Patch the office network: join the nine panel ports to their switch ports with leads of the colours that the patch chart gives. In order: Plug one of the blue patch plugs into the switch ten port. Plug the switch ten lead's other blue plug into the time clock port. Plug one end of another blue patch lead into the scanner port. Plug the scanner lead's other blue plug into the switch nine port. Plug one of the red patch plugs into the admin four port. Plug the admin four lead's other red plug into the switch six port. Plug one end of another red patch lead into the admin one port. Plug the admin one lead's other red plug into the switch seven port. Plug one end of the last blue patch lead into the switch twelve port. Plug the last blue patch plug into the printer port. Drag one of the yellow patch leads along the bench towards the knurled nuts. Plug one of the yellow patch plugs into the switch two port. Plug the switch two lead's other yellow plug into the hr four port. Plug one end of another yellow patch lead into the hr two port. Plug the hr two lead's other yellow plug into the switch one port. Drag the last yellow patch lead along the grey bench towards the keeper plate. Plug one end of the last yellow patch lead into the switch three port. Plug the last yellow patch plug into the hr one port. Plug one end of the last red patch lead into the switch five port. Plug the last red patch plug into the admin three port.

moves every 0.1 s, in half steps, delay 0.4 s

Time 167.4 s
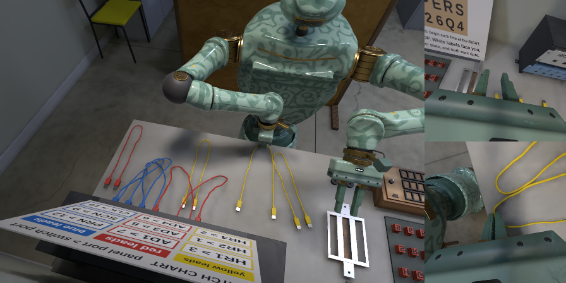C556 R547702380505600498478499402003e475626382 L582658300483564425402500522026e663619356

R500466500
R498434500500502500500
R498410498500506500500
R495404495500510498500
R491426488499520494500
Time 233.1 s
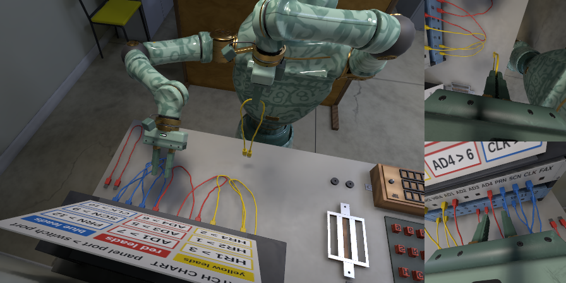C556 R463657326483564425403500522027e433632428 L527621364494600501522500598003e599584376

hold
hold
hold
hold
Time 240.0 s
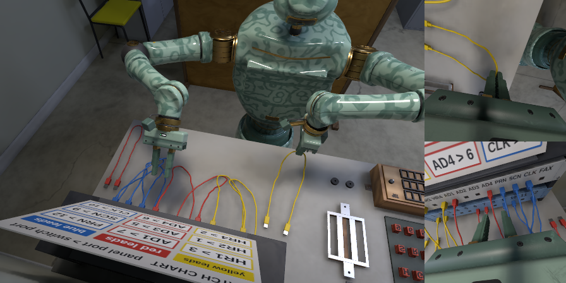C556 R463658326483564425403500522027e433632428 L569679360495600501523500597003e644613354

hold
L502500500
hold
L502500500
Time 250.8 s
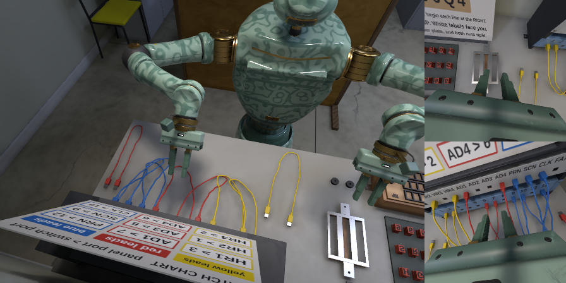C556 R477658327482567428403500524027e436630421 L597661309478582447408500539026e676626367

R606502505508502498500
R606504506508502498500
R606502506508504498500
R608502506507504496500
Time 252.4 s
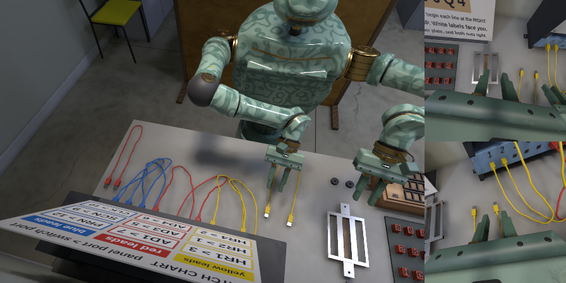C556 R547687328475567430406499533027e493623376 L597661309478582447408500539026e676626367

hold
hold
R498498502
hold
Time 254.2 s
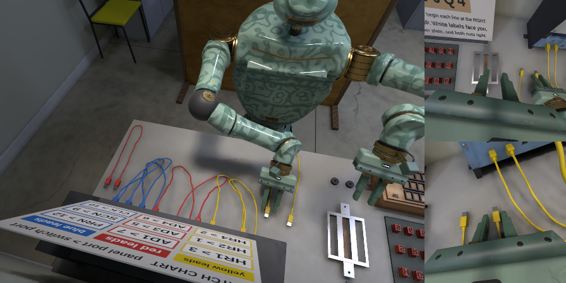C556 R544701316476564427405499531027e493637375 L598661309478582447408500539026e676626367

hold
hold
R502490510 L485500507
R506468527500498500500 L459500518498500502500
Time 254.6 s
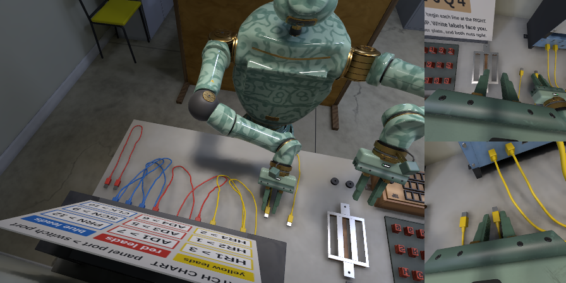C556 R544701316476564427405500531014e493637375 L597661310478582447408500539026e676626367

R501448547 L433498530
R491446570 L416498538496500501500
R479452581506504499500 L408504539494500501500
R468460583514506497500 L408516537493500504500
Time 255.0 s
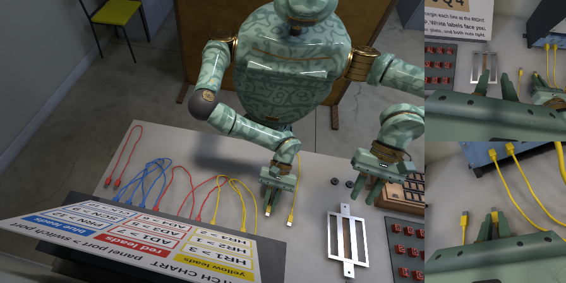C556 R545700318477565427405500531014e492637375 L595661310478582447408500539026e676626366

R458468584519508496500 L419538533491500504500
R447474582525510492500 L439562522487500507500
R449480573527510492500 L461582511483500508500
R460486558523508493500 L482592502481502508500
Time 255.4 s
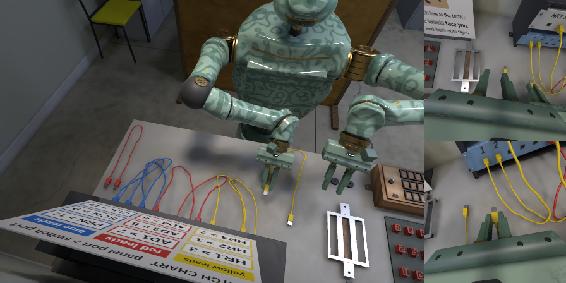C556 R542689333477567429405501531014e488626377 L577662318477580444408500538026e664622359

R474490539516504496500 L495586497483502508500e498564492
R489494517 L502570498487500505500
L502550500491500504500
L502530500
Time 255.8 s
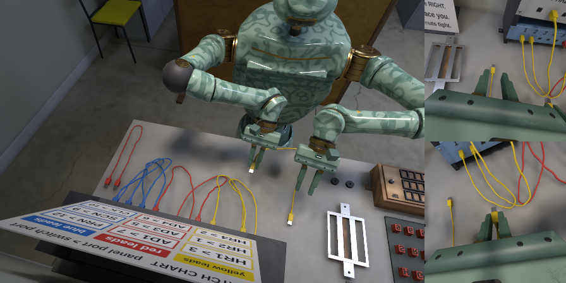C556 R531684349478579443407501537014e476617383 L565677322474572436407500538026e652627352

L502512500498500500500
L500502500
hold
hold
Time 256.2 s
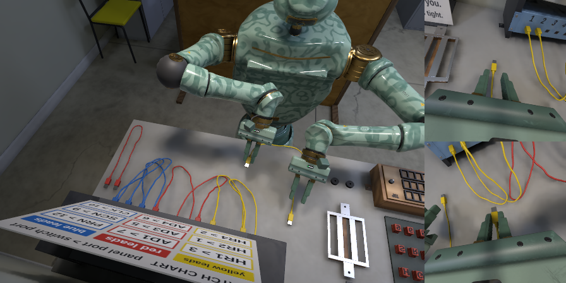C556 R529683352478582447408500538014e472615386 L564691321471565430408499538026e651639351

hold
hold
hold
R498500500
hold
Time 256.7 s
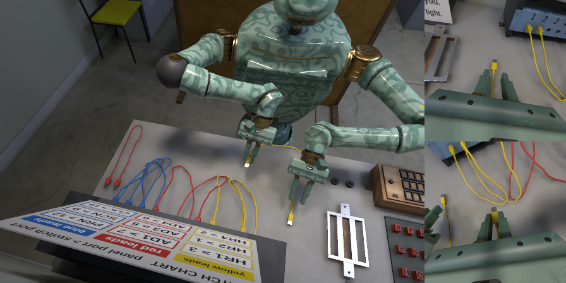C556 R529683352478582447408500538014e472615386 L564692321471565430408500538026e651641351

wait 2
L493514487500494500500
L487528472500488500500
L487530470
L490524476498496500500
L491518479
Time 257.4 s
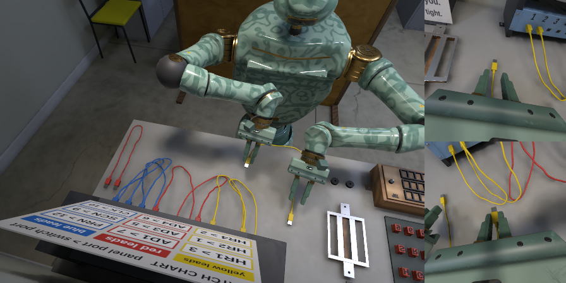C556 R529683352478582447408500538014e472615386 L564692321471565430408500538026e651640351

L494516481
L495514489
L499508494
L499506496
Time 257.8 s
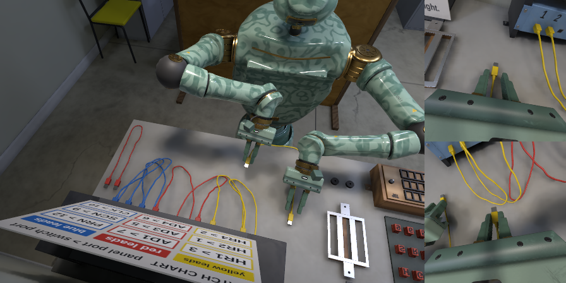C556 R529683352478582447408500538014e472615386 L562698315475564428405500533026e646644349

L500506498
hold
L500504500502500500474
hold
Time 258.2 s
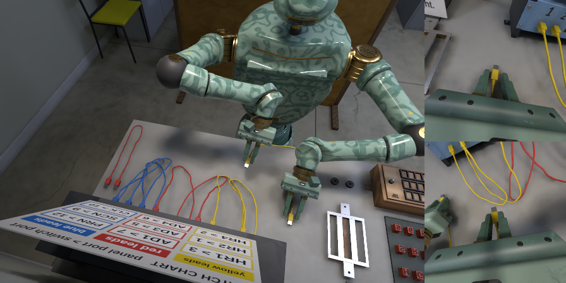C556 R529683352478582447408500538014e472615386 L561701312475564427405500532026e645646349

hold
hold
R500482500 L503488503
R500452500 L505462511
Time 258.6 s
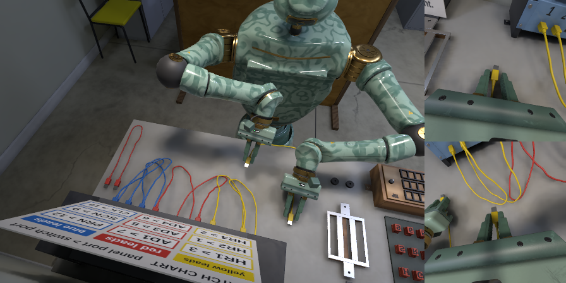C556 R529683352478582447408500538014e472615386 L560702312475564427405499533014e645647349

R499426496 L505430513
R495410487498500500500 L503412512
R487418462492496502500 L502406508
R476444432489492505500 L501404506
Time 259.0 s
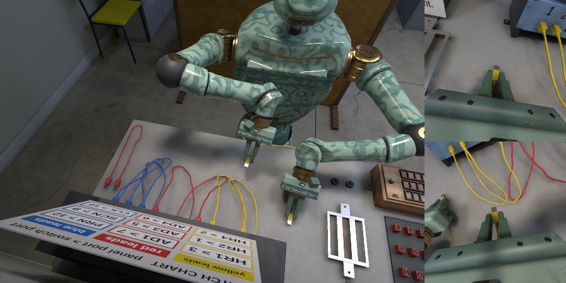C556 R529682352478582447408500538014e472614387 L560701312475565428405500533013e645646349

R467470411485490506500 L501402504
R463488402482490504500 L501402504
R463496400481488504500 L497418488502496500500
R463498402481488504500 L489448460508488498500
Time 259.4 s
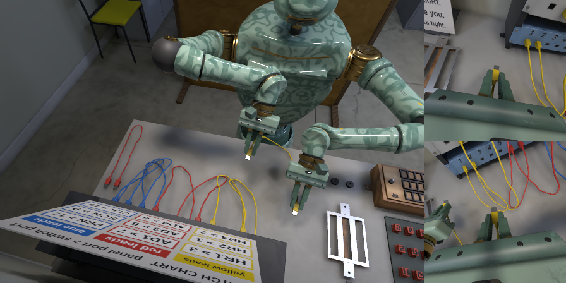C556 R527665348478581445407500537014e469606392 L561684314475565428405499533013e647636350

R466514405481490504500 L483470442510486498500
R469538417482490504500 L483484442510488498500
R478564441488492503500 L489494461506490499500
R490586474 L496498484
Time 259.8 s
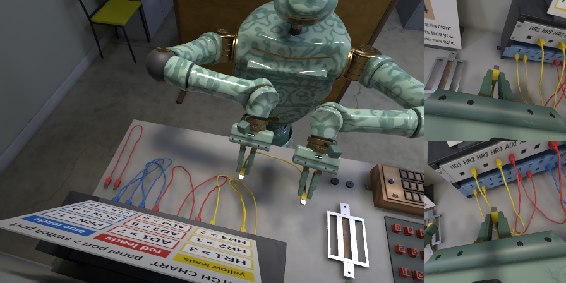C556 R520660327480573435405500530014e464615391 L561664314476565428405499532013e648624351

R497598488496498501500
R499600486
R496578474
R493540459
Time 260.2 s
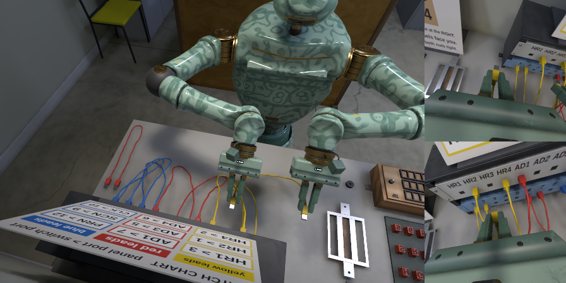C556 R513668310482566427403500523014e461628389 L558660303484571431403499522013e639621350

R493512459 L500498502
R496500472
R497498488
hold
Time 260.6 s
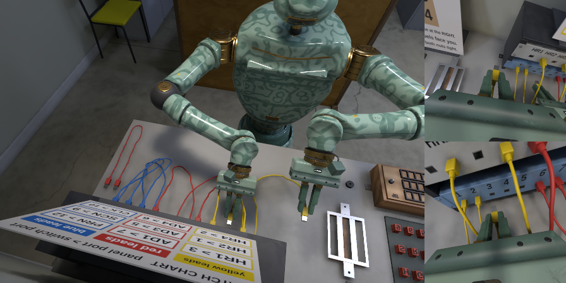C556 R512688305483564426403499522014e462641387 L558660302484571431402499522013e639622350

hold
hold
R500500500
hold
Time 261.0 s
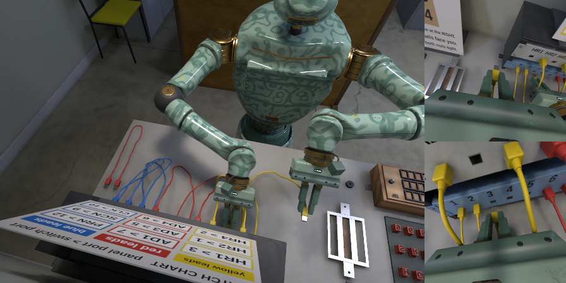C556 R511690298483564426402499522014e465642386 L558660302484571431402499522013e639622350

hold
hold
hold
hold
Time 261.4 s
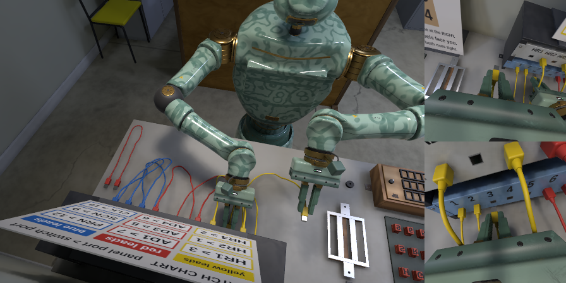C556 R511690298483564425402499522014e465642386 L558660302484571431402499522013e639622350

R498498492
R494498485
R494498483
R496498482
R496498482
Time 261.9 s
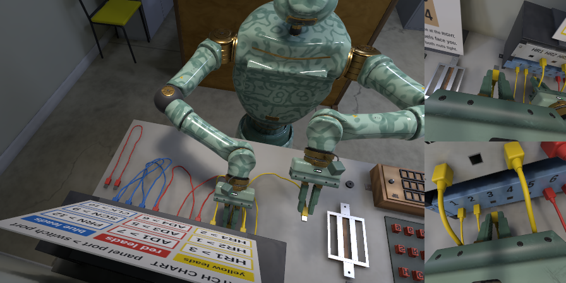C556 R511690298483564425402499522014e465642386 L558660302484571431402499522013e639622350

R496498482
R495498479498500498500
R495498477
R493498477
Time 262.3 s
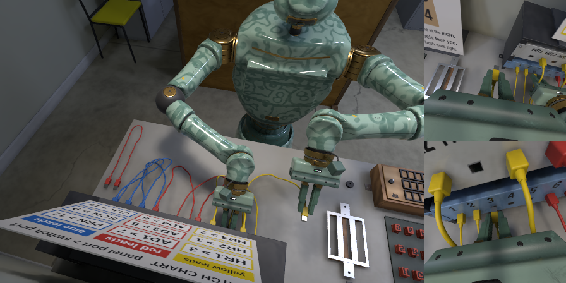C556 R509690294483564426402499522014e466642385 L558660302484571431402499522013e639622350

R493498479
R495498487
R496498491
R499498494
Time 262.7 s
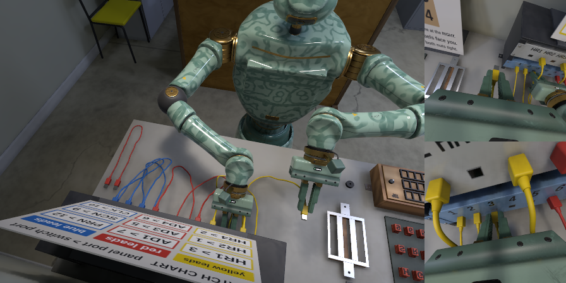C556 R509690293483566427402500522014e468643384 L558659303484570431402499522013e639622350

R499498496
hold
hold
R502498500
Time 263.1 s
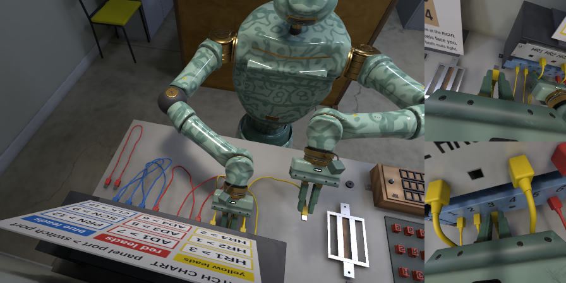C556 R509690293483566426403500522014e468642384 L558660302484571431402499522013e639622350

R504500501498500500510
R505500503498498500507
hold
hold
hold
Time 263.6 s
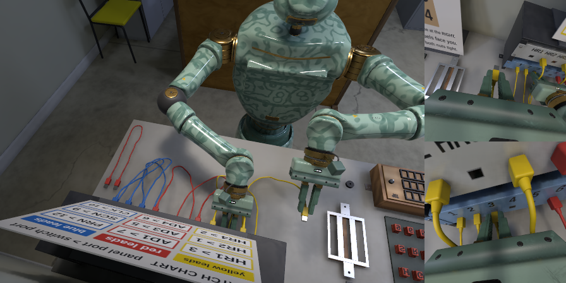C556 R509690292483565426403500522014e467643384 L558660302484571431402499522013e639622350

R500498500
hold
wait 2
R498498498500502498500
R496498499498502498479
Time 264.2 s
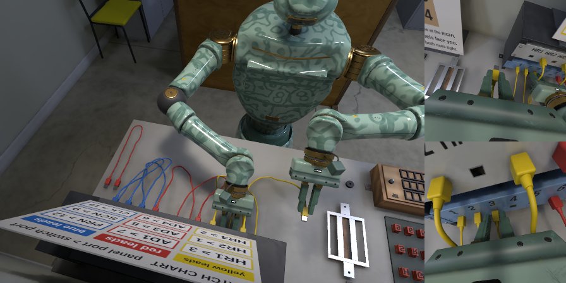C556 R510690293483565425402500521021e467643384 L558660302484571431402499522013e639622350

R498498498
hold
hold
hold
hold
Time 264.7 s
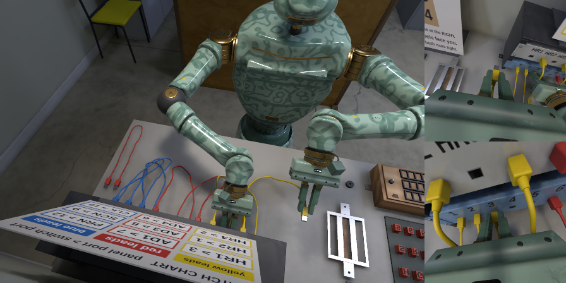C556 R509690293483564425402500522014e467643385 L558660302484571431402499522013e639622350

R497498495
R496498491
R494498485
R494498483
R495498487
hold
R496498493498502500500
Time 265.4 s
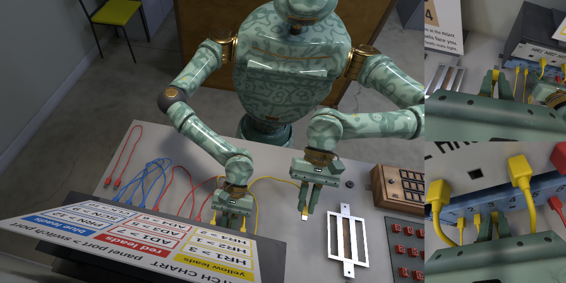C556 R509690292483564425402501522014e467643384 L558659303484570431402499522013e639622350

R498498498
R500498502
R501498504
hold
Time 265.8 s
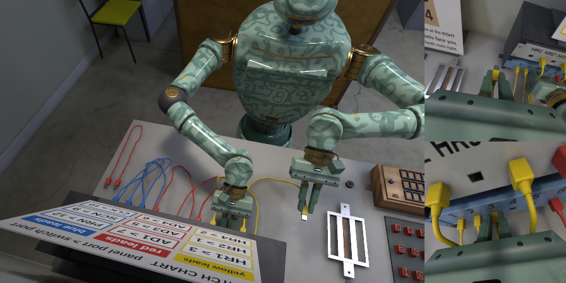C556 R509690292483565426402501522014e468643384 L558659303484570431402499522013e639622350

hold
R501498504500500500513
hold
hold
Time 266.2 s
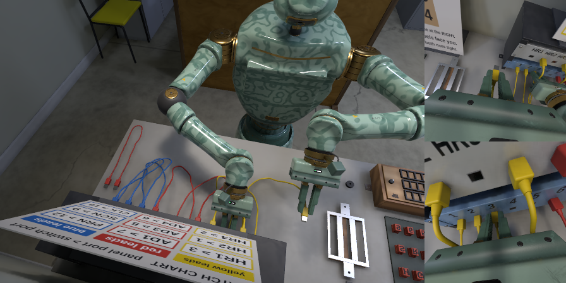C556 R509690292483564425403501523014e467643384 L558660302484571431402499522013e639622350

hold
R504496516e495490503
R511486547
R513464565
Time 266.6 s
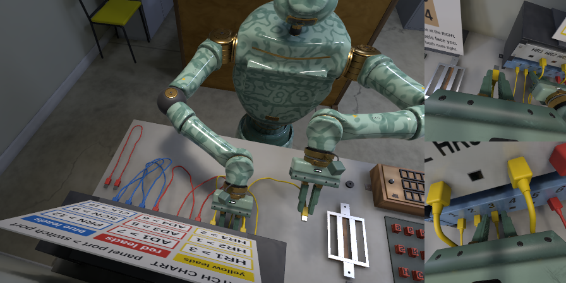C556 R509689292483564425403501523027e467643384 L558660302484571431402499522013e639622350

R513438565
R512418551
R506404536500500502500
R489406531 L486498501
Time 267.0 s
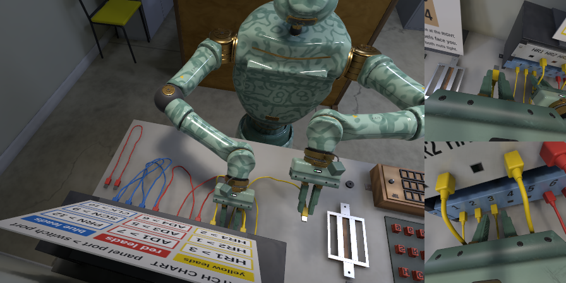C556 R511687299483564425403501523027e465641386 L558660302484571431402499522013e639622350

R461418536 L459500499496500501500e458492495
R433440540 L430502500494500499500
R413466540 L414502501492500500500
R414482536e440498569 L411504496490502502500
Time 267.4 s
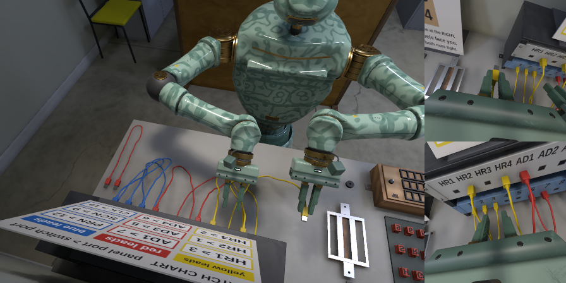C556 R512669309483564425403500523027e461632389 L557660302484571431402499522013e639622350

R429488531 L411512486491502504500
R455494520 L431518477493500504500
R479498509 L463524472
L487520472
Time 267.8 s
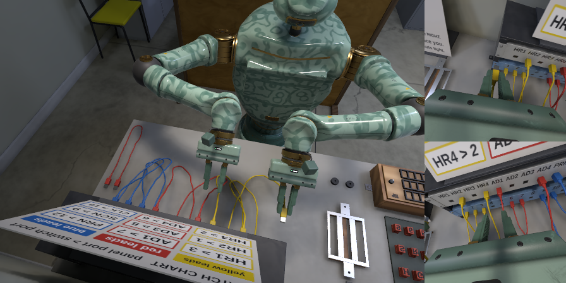C556 R497659317483564425403500523027e450626400 L542661302484567428402500522013e626621349

L496512482
L499504494
hold
hold
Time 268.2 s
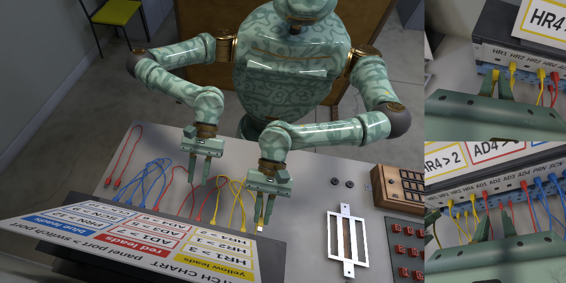C556 R488658320483564425403500523027e443627409 L529665296483565426402500522013e611625349

hold
hold
hold
hold
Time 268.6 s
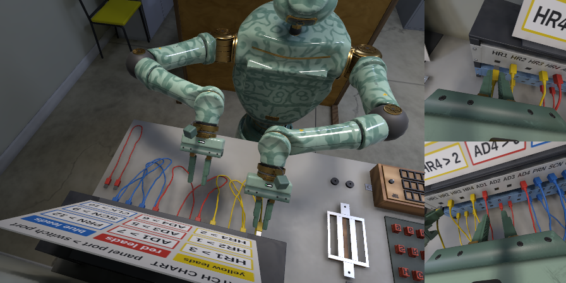C556 R488658320482564425403500523027e443627409 L529666295483564425402499522013e610627349

L498498492
L496498484
L494498483
L496498484
L497498486
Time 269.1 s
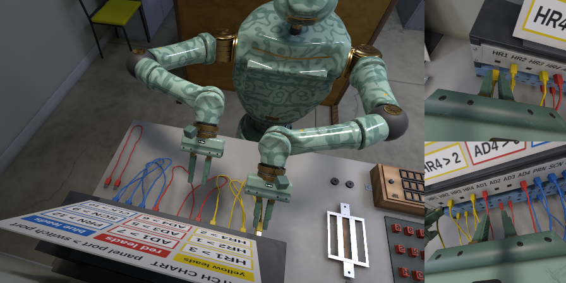C556 R488658320482564425403500523027e443627409 L529666294483564425402499522013e610627349

L496498484
L495498479
L497498478
L497498480496500501500
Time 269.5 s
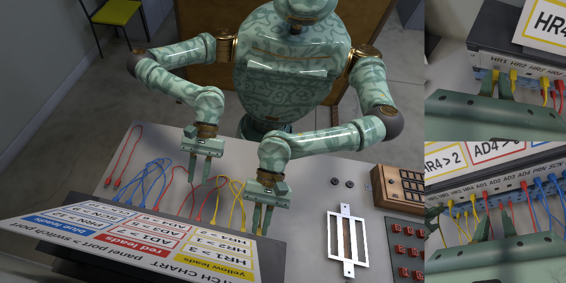C556 R488658320482564425403500523027e443627409 L528666291483565426402499522013e609628349

L499498488
L501498494
L502498498
L502498502
